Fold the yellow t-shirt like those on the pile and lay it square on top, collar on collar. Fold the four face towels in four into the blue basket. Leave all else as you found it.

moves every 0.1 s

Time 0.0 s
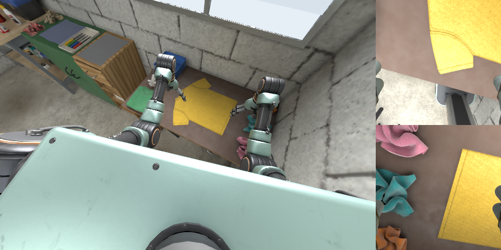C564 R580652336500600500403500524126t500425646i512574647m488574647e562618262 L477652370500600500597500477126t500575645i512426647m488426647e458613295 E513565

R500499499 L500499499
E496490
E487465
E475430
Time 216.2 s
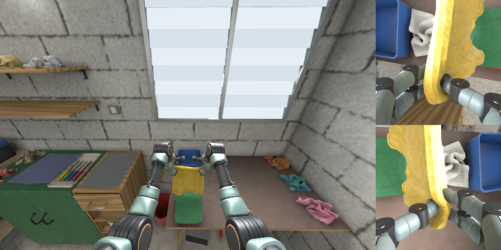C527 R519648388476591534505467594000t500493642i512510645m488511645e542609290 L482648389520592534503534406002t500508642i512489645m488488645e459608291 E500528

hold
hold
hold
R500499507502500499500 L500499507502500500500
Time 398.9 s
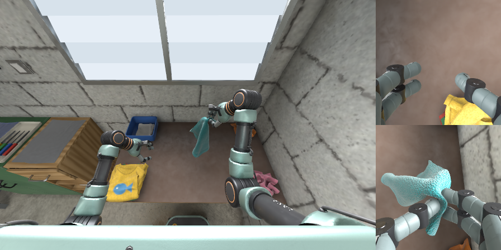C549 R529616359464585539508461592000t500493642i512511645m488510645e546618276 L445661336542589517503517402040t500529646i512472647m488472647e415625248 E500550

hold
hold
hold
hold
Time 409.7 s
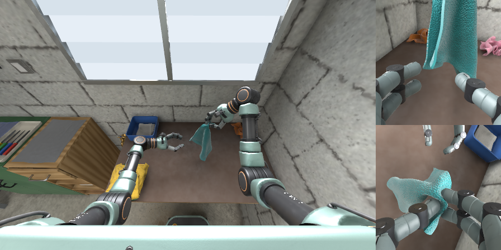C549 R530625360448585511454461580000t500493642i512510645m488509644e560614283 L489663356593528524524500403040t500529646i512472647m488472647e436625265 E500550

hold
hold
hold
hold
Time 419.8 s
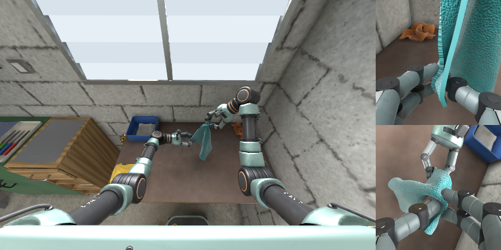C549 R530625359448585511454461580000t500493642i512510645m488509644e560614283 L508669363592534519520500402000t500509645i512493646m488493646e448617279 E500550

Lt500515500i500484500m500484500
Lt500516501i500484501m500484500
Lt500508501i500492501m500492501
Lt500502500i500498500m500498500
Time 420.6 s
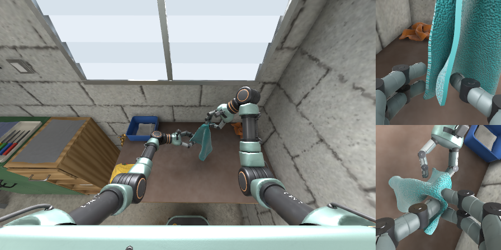C549 R530625359448585511454461580000t500493642i512510645m488509644e560614283 L508669363592534519520500402027t500522645i512478646m488479646e448617279 E500550

hold
hold
hold
hold
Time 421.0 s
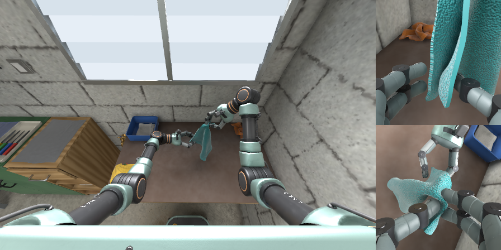C549 R530625359448585511454461580000t500493642i512510645m488509644e560614283 L508669363592534519520500402026t500522645i512479646m488479646e448617279 E500550

L496496497
L492494495
L489494494
L489494494
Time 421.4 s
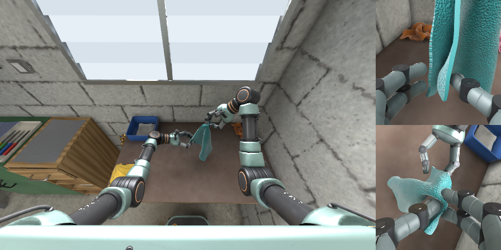C549 R530625359448585511454461580000t500493642i512510645m488509644e560614283 L505667362592534519520500402026t500522645i512479646m488479646e447619277 E500550

L489493495
L490494495
L494496496
hold
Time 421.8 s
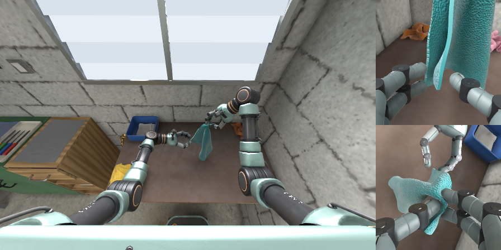C549 R530625359448585511454461580000t500493642i512510645m488509644e560614283 L502665361592534519520500402026t500522645i512479646m488479646e445620274 E500550

hold
L500499499
hold
hold
hold
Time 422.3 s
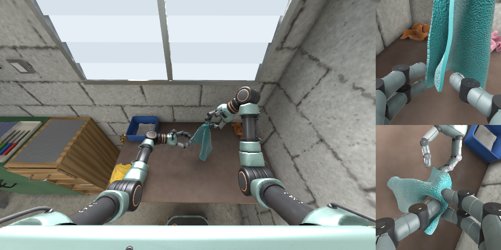C549 R530625359448585511454461580000t500493642i512510645m488509644e560614283 L502665361592534519520500402026t500522645i512479646m488479646e445620274 E500550

hold
hold
L499501495
L499502492
L499504490
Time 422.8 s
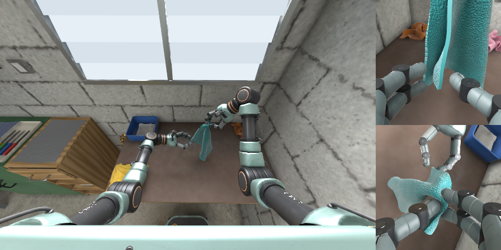C549 R530625359448585511454461580000t500493642i512510645m488509644e560614283 L502666360592534519520500402026t500522645i512479646m488479646e445621273 E500550

L499503492
L503503495
L507503499
L510503501
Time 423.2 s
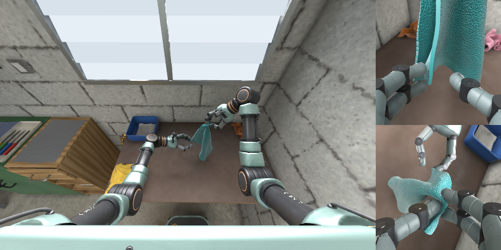C549 R530625360448585511454461580000t500493642i512510645m488509644e560614283 L503668358592534519520500402026t500522645i512479646m488479646e445622272 E500550

L510502502
L509502502
L508502502
L505501500
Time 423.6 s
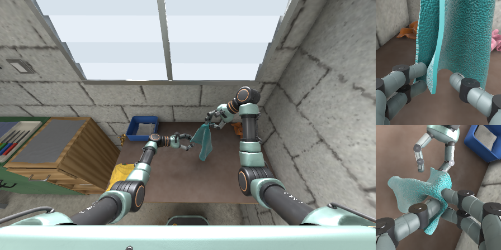C549 R530625359448585511454461580000t500493642i512510645m488509644e559614283 L507669359592534519520500402026t500522645i512479646m488479646e447620274 E500550

hold
hold
L502499499t500498500i500502500m500502500
L503500499t500496499i500503499m500503499
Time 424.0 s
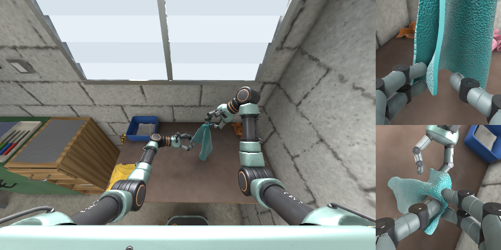C549 R530625359448585511454461580000t500493642i512510645m488509644e560614283 L508670359592534519520500402025t500521645i512479646m488480646e448620274 E500550

L504500500t500498500i500502500m500502500
L503500500t500495498i500504499m500504499
L502499500t500498501i500502501m500502501
L500499501t500497499i500502499m500502499
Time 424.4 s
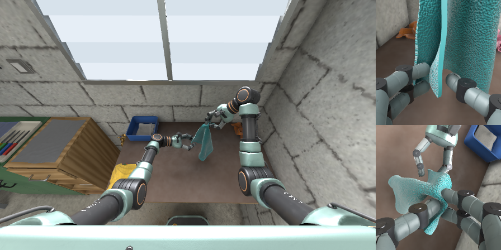C549 R530625359448585511454461580000t500493642i512510645m488509644e559614283 L509670360592534519520500402018t500517645i512482646m488483646e449619275 E500550

Lt500488496i500509497m500509497
L499499501t500497500i500504500m500504500
L499499501i500502501
L499499501t500501503i500500502m500500502
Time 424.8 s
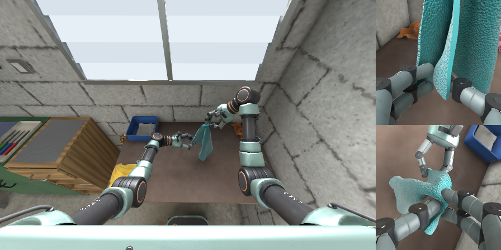C549 R530625359448585511454461580000t500493642i512510645m488509644e560614283 L509670361592534519520500402009t500513644i512486646m488487646e448619277 E500550

Li500502501m500503501
Lt500498501i500504501
Lt500492497i500506498m500507498
Lt500497500i500503500m500503500
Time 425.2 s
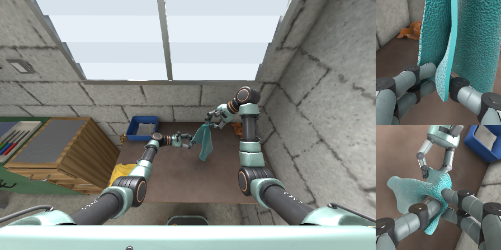C549 R530625359448585511454461580000t500493642i512510645m488509644e560614283 L509670361592534519520500402002t500509645i512490646m488491646e448619277 E500550

Lt500496500i500505500m500504500
Lt500497501i500503501
Lt500495500i500505500m500505500
Lt500494499i500507499m500506499
Lt500499499m500507499
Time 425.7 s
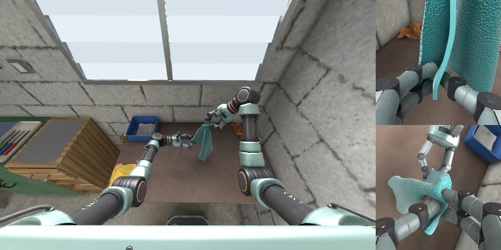C549 R530625359448585511454461580000t500493642i512510645m488509644e560614283 L509670361592534519520500402000t500509647i512491648m488492648e448619277 E500550

Li500508499m500508499
Lt500496498i500505498m500506498
Lt500482492i500513494m500512494
Lt500470484i500521488m500520488
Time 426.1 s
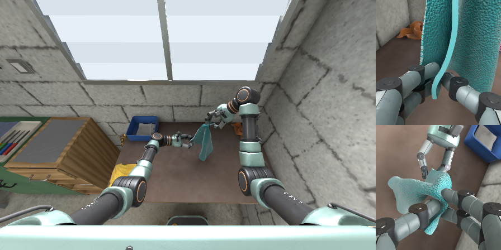C549 R530625359448585511454461580000t500493642i512510645m488509644e560614283 L509670361592534519520500402000t500510647i512493648m488494648e448619277 E500550

Lt500465477i500527484m500526484
hold
hold
Lm500525485
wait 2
R499499499 L492492499499499504500
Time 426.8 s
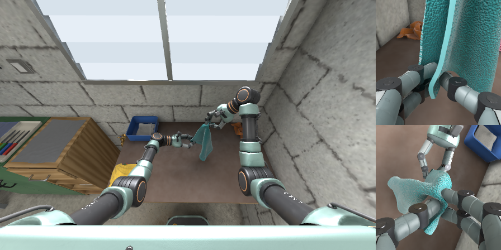C549 R530625359448585511454461580000t500493642i512510645m488509644e560614283 L509670361592535519520500402000t500509646i512493648m488495647e448619277 E500550

L484485499498499508500
R498499499 L479481499498499510500
R498499499 L480482499498499510500
R498499500 L480483500498498509500
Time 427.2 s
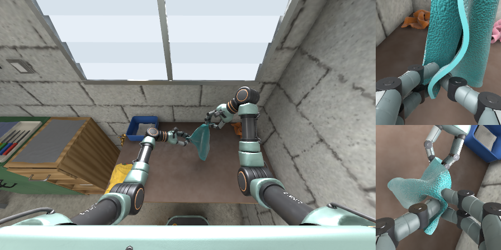C549 R529625360448585511454461580000t500493642i512510645m488509644e559614283 L500663362586548519522500402000t500509646i512493648m488495647e447621272 E500550

R499499500500501500500 L481483500498498509500
R498500501500504499500 L483483500499501509500
R498502501499508498500 L485483501501503509500
R498503501498510497500 L485482502502504510500
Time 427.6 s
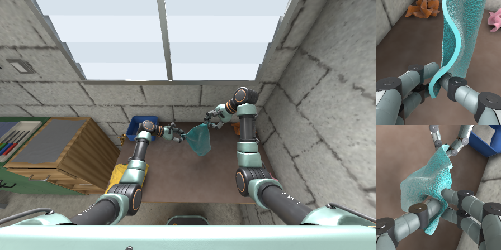C549 R529626361451586514459463583000t500493642i512510645m488509644e557615283 L493657362579559518520503402000t500509646i512493648m488495647e445622271 E500550

R498503500498510497500t500522487 L485484501502504510500
R497502501499510497500 L485483501502504509500t500467478
R498502501499511497500 L486483501502504509500
R498502501498511498500 L486483501502504510500
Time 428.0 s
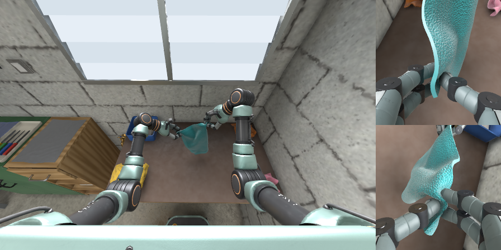C549 R528628362457588519471466589000t500493642i512510645m488509644e553615281 L487651363571568516514508401000t500509646i512493648m488495647e444621274 E500550

R498504501498510498500 L486483501502503510500
R498506502497510498500 L488484502502502511500
R497508502496510498500 L490486502502502512500
R498509503495510498500 L491486502502501512500
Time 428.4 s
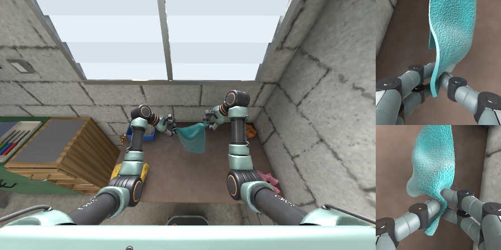C549 R527631363462590520483472594000t500493642i512510645m488509644e549615281 L482645364560579516509513401000t500508646i512493648m488495647e445619277 E500550

R498510503495510498500 L491486502502501512500
R498510503495511498500 L492486501503501513500
R498510502495511498500 L491487501503501513500
R497509502495510499500 L491486501503501512500
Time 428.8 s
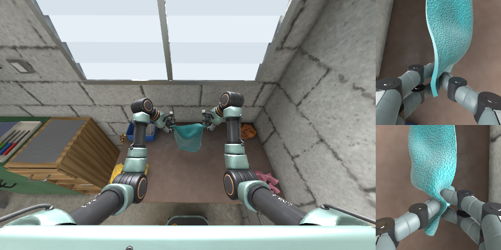C549 R526636365467593519497479598000t500493642i512510645m488509644e546615281 L477640365545587519505518402000t500508646i512493648m488495647e449617279 E500550

R497509502496509499500 L491487502502501512500
R499505501498506499500 L495492500501501508500
R500501500
hold
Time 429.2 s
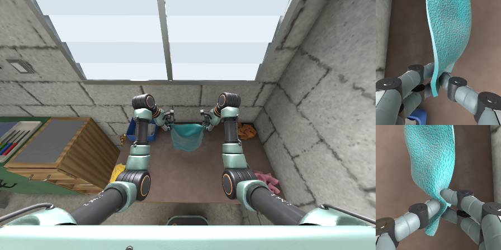C549 R526638366469593518504482598000t500493642i512509645m488509644e545614281 L475638366537591520503520402000t500508646i512493648m488495647e452615281 E500550

R500499498500500500500
hold
hold
L501499499
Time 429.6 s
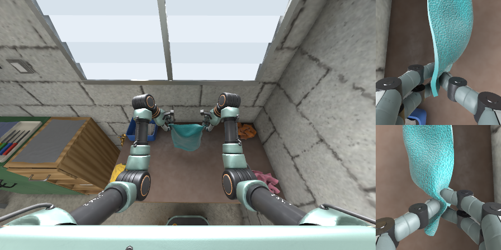C549 R526638365469593518504482598000t500493642i512509645m488509644e545614281 L475638366537591519503520402000t500508646i512493648m488495647e452615281 E500550

R499499499
hold
L500499499
Ri500480490
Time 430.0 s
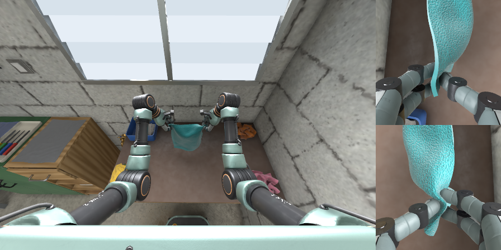C549 R526638365469593518504482598000t500493642i512509645m488509644e544614281 L476638366537591519503520402000t500508646i512493648m488495647e452615281 E500550

hold
hold
hold
hold
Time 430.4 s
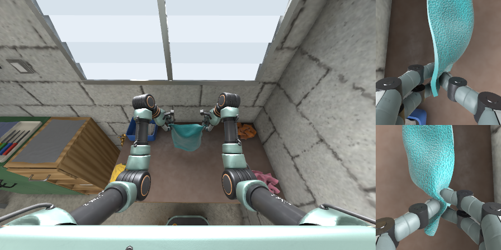C549 R525638365469593518504482598000t500493642i512509645m488509644e544614281 L476638366537591519503520402000t500508646i512493648m488495647e452615281 E500550

hold
hold
hold
hold
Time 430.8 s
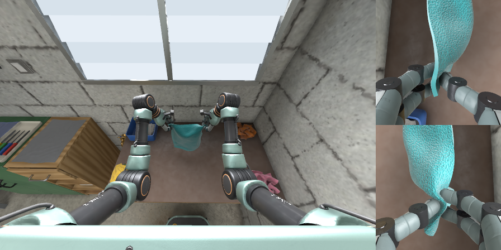C549 R525638365469593518504482598000t500493642i512509645m488509644e544614281 L476638366537591519503520402000t500508646i512493648m488495647e452615281 E500550

hold
hold
hold
hold
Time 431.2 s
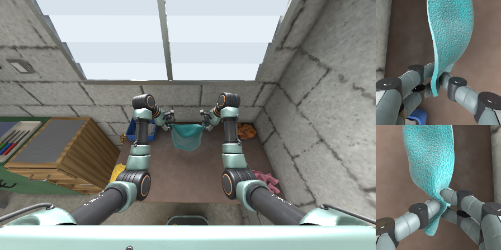C549 R525638365469593518504482598000t500493642i512509645m488509644e544614281 L476638366537591519503520402000t500508646i512493648m488495647e452615281 E500550

hold
hold
hold
hold
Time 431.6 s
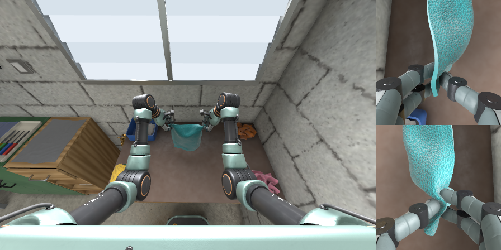C549 R525638365469593518504482598000t500493642i512509645m488509644e544614281 L476638366537591519503520402000t500508646i512493648m488495647e452615281 E500550

hold
hold
hold
hold
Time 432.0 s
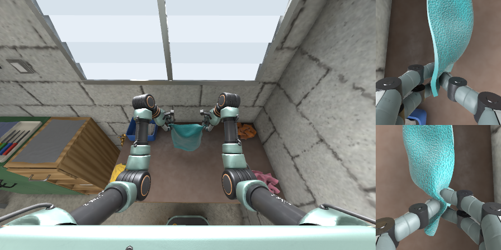C549 R525638365469593518504482598000t500493642i512509645m488509644e544614281 L476638366537591519503520402000t500508646i512493648m488495647e452615281 E500550

hold
hold
R501499498 L499499499
R503499498 L497499499
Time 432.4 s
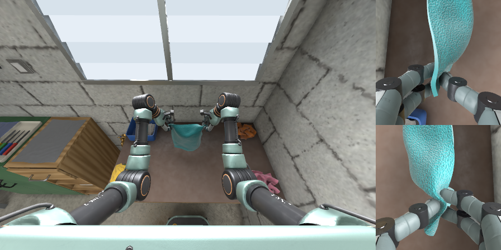C549 R526638365469593518504482598000t500493642i512509645m488509644e545614281 L475638366537591519503520402000t500508646i512493648m488495647e452615281 E500550

R505499498 L496499499
R505499499 L495499499
R505499499 L495499498
R505498499 L495499498
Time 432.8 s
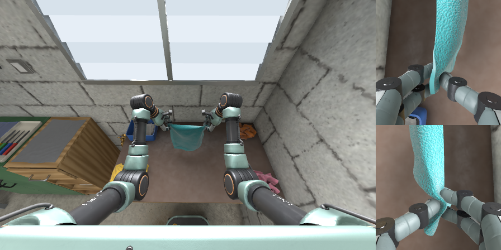C549 R528638365469593518504482598000t500493642i512509645m488509644e546614281 L473638366537591520503520402000t500508646i512493648m488495647e450616281 E500550

R504498498 L496499498
hold
hold
R501499499
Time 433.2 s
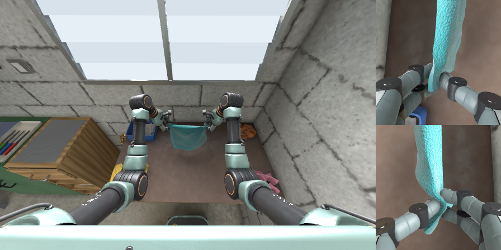C549 R528638365469593518504482598000t500493642i512509645m488509644e547615281 L473638366537591519503520402000t500508646i512493648m488495647e450616281 E500550

R500499499 L500499499
hold
hold
hold
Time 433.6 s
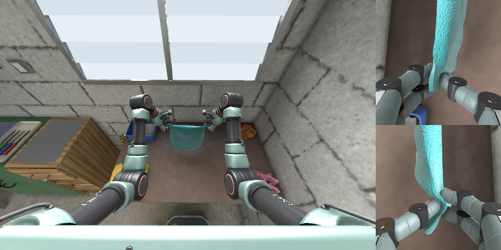C549 R528638365469593518504482598000t500493642i512509645m488509644e547615281 L473638366537591519503520402000t500508646i512493648m488495647e450616281 E500550

hold
hold
hold
hold
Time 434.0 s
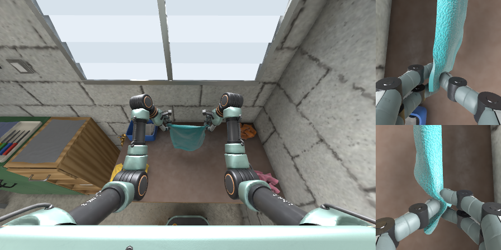C549 R528638365469593518504482598000t500493642i512509645m488509644e547615281 L473638366537591519503520402000t500508646i512493648m488495647e450616281 E500550

hold
hold
hold
hold
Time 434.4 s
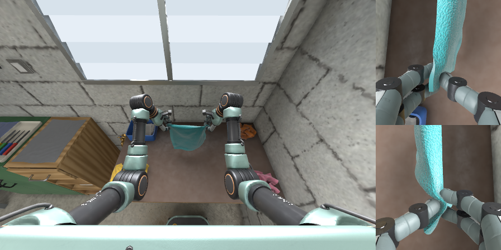C549 R528638365469593518504482598000t500493642i512509645m488509644e547615281 L473638366537591519503520402000t500508646i512493648m488495647e450616281 E500550

hold
hold
hold
hold
